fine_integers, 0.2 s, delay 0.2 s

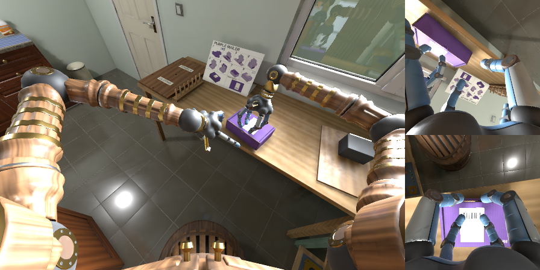R 654 -256 937, -23 25 -94, 97 -1 -24, 63, tips 0 -41 179, 41 0 179, 0 41 179, -41 0 179. L 615 -68 979, 55 -39 -74, -49 57 -66, 60, tips 0 40 179, 146 0 157, 0 -40 179, -146 0 157. Base. Head 0 52. Camera 113 -2 1558, 61 0 -79, 0 -100 0
65423,-25585,93745,-20204,-19319,-121,6260,0,-4130,17882,4060,-14,17891,9,4089,17923,-4063,23,17907,61483,-6752,97868,-9807,24261,-8454,6003,0,3963,17861,14622,4,15739,-31,-3999,17928,-14634,-11,15719,0,0,0,-14,9065

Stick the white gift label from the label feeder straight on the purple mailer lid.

65081,-25246,91755,-20135,-19344,-110,6244,0,-4071,17838,4080,-21,17893,19,4053,17912,-4091,35,17895,62325,-3276,102291,-9820,24283,-8401,6047,0,3968,17859,14565,5,15794,-13,-4002,17862,-14630,-12,15724,5,-5,-3,-31,9073
